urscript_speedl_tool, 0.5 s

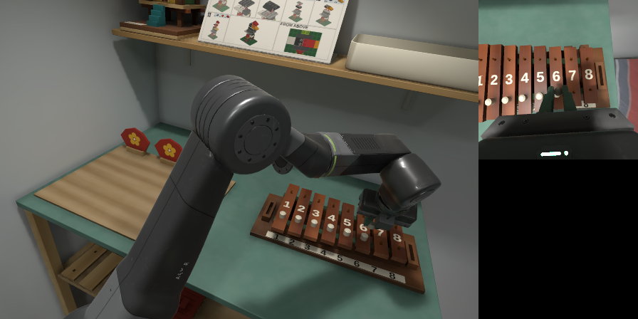R 379 479 541, 16 88 45, 94 1 -34, 16. Base. Camera 606, 5 51 86, 100 -9 0

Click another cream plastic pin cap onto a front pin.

speedl(in_tool([-0.029, 0.063, 0.035, -0.02, 0.00, 0.03]), a=5)
rq_move(255)
set_base([0.000, 0.000, 0.000])
